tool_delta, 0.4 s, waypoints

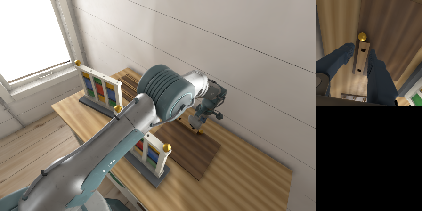R 292 665 487, -1 100 0, -69 -1 -72, 40. Base. Camera 1500, 8 73 68, 99 -11 0

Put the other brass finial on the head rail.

R541482518501501480500
